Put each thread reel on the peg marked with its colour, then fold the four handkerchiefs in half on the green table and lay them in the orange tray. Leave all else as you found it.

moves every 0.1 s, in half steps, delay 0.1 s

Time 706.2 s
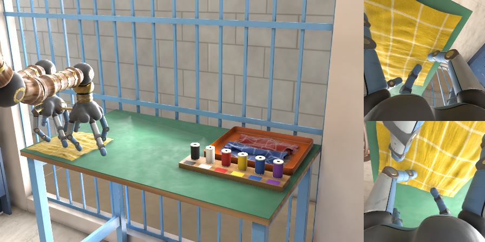C520 R407661628500600500584500554058t500461679i645500657m500538679r356500659e376577528 L366662650501600501416501446032t500525677i646500658m500474678r355500658e331585550

Lm500497501
Lt500507501
Rm499502501
Lt500505502
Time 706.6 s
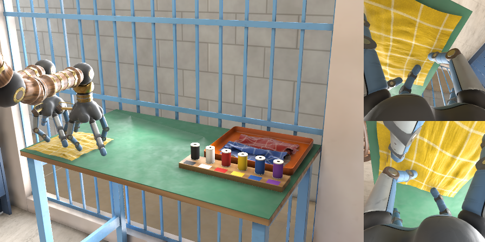C520 R407661628500600500584500554058t500461679i645500657m500539679r356500659e376577528 L366662650501600501416501446035t500528677i646500658m500473678r354500658e331585550

Lt500501501m500501500r501500500
Rt500499500 Lt500496499i496500503m500508497r504500503
Lt500492497i493500506m500514494r508500506
Lt500492497i492500506m500513494r508500506
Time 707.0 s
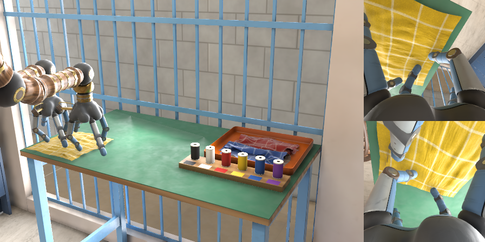C520 R407661628500600500584500555058t500461679i645500657m500539679r356500659e376577528 L366662650500600501416501446026t500525676i642500660m500479676r358500661e331585550

Lt500504503i504500497m500492504r496500497
Lt500507504m500487506r494500496
Lm500488505r494500495
Lt500507503r498500498
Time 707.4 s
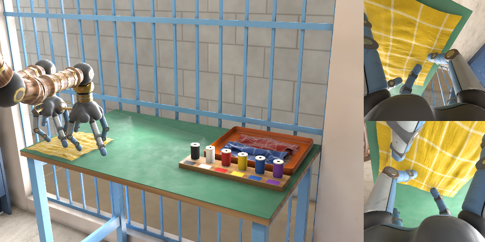C520 R407661628500600500584500555058t500461679i645500657m500538679r356500659e376577528 L366662650501600501416501446031t500525677i646500658m500474678r356500659e331585550

Lm500496501
Rt500500499 Lt500507503m500496501
R499498498 L499498498r497500497
Rm500503501 Lt500507503m500497501
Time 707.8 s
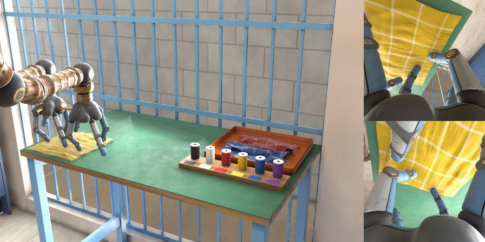C520 R407661628500600500584500554058t500461678i645500657m500539679r356500659e376577528 L366661650501600501416501446037t500527678i646500658m500471679r358500661e332585550

Lm500499500r497500497
Rm500503500 Lt500506502m500501500r497500497
Rt500500501 Lr497500497
Rm500502500 Lt500505502r497500497
Lr497500497
Rt500503500m500497500r498500498 L497502497t500501501m500501500r493500494
R499502498t500509500m500490500 L497504497t500495498i499500500m500507497r494500495
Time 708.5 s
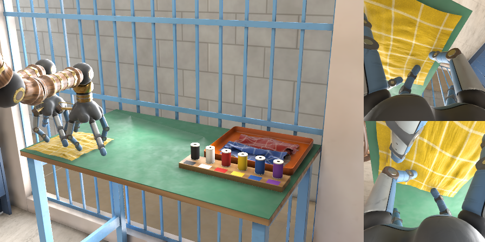C520 R407661628500600500584500554060t500461679i645500657m500540679r356500659e376577528 L366661650501600501416501446039t500530679i646500658m500471679r361500664e332585550

R499504496t500512500m500488500 L497504497t500498500i500500499m500502500r493500494
R501504498500500500500t500503499m500497499 L498504499t500495498i500501500m500507497r498500498
Rt500515493i498500502m500483492r500500499 Lt500501501i503500497m500498501r499500499
Rt500523488i495500504m500471484r503500503 Lt500501501i505500496r499500499
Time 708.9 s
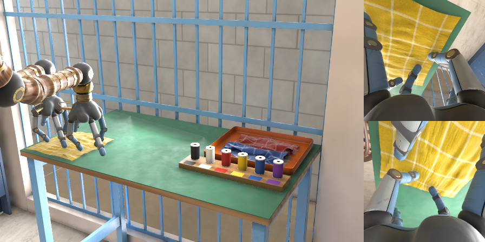C520 R406661627499600500584501555044t500467679i645500657m500531678r357500660e376577528 L365662650500600501416501446029t500525678i642500662m500476677r355500659e331585550

Rt500526487i492500506m500467481r507500505
Rt500514493i492500506m500480488r507500505 Lt500501501i505500496
Rt500484510i505500496m500520513r492500493
L499504498i502500498
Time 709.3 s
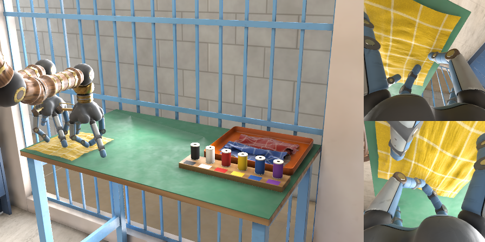C520 R407662628500600500584500554000t500490669i638500663m500505665r365500666e376577528 L366661650500600501416500446034t500527678i645500659m500473678r354500658e332585551

Lt500500501
R499498498m500508504r497500497
R499498498t500495502m500504502 L499498498500500500500
Rt500496500m500504502 Lt500501501
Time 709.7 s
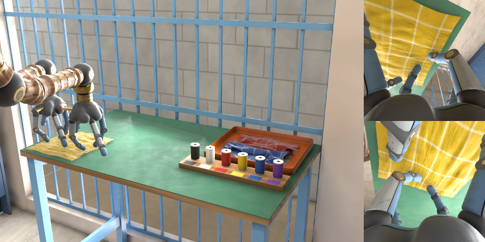C520 R407661628500600500584500554029t500476678i645500657m500525678r354500658e376577528 L366661650500600501416500446033t500526679i646500657m500473678r354500658e332585551

hold
Rm501504502
hold
Rt500500501m501505502
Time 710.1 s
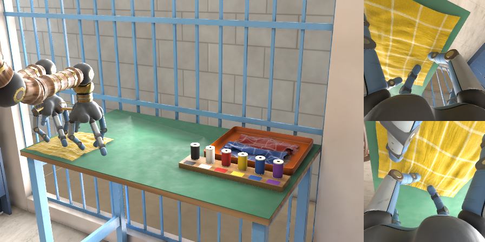C520 R407661628500600500584500554033t500473678i645500657m500525678r354500657e376577528 L366661650500600501416500446033t500526679i646500657m500473678r354500658e332585551

Lt500502501
R501496498t500501501 L499494498
R501488498t500499501m501506502 L499486498
R499486498500498500500t500494500m501510501 L501484498t500506499m500494500
R499490498500496500500t500488500m500511499 L501490498500496500500t500511499m500488500
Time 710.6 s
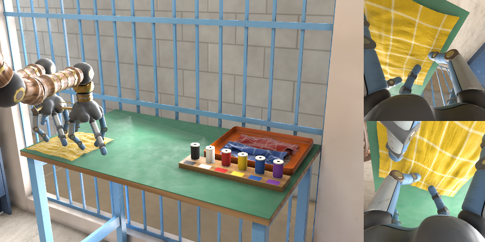C520 R407660628500600500583500555041t500471679i645500657m501532680r354500657e375577528 L366659650500600501416500446037t500529680i646500657m500472678r354500658e332585550

R501494496500496500500t500484500m499513499 L501496498500494500500t500515499m500484500
R501496496500496500500t500483500m499515499 L501498498500494500500t500516500m500482501
R501498496500494500500t500483500m500517500 L501496496500496500500t500517500m500482501
Rt500483500m500518500 L499496496500496500500t500517500m500482500
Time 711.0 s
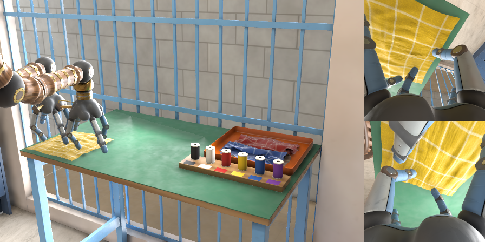C520 R407659628500600500582500558074t500453679i645500657m500546679r354500657e376577528 L366659650500600501418500443072t500546679i646500657m500455679r354500658e332585550

R499496496500496500500t500484500m500517500 L499496498500494500500t500517500m500482500
R499496496502494499500 L501496498500494500500t500511500
R499496498502494499500 L501498498500496500500
R501498496500496500500 L501498498500496500500
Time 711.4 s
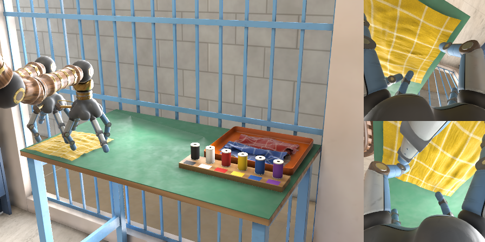C520 R407659627500600501579500561110t500435679i645500657m500564679r354500657e376578527 L366659650500600500420500439110t500565679i646500657m500436679r354500658e333584550

R501496498500496500500 L501496498502494499500
R501498498500494500500 L501496498502494499500
R499496496500494500500 L501496498500494500500
R499496496500496500500
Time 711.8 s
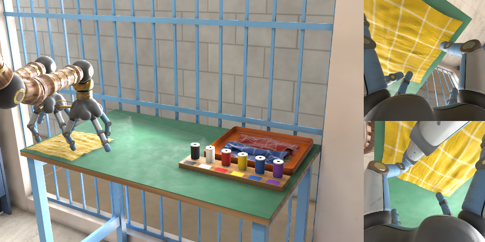C520 R407658627500600500576500564111t500434679i645500657m500565679r354500657e376578527 L366658650500600501424501435112t500566679i646500657m500434679r354500658e333584550

L499498498500498500500
R501500498 L499500496500498500500
hold
R499500496
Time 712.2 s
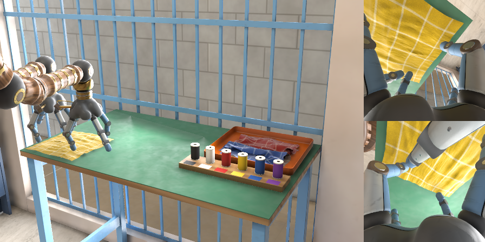C520 R407658627500600500576500565111t500434679i645500657m500565679r354500657e376578527 L366658650500600501424501435112t500566679i646500657m500434679r354500658e333584550

R499500496 L499500498
R499500498
R499500498 L501500498
R499500498 L501500498
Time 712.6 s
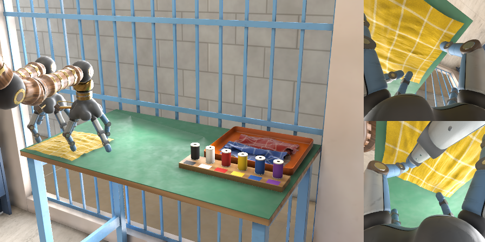C520 R407659627500600500576500565111t500434679i645500657m500565679r354500657e376578527 L366659650500600501424501435112t500566679i646500657m500434679r354500658e333584550

L499500498
R501500498 L499500498
hold
R499500496 L499500498
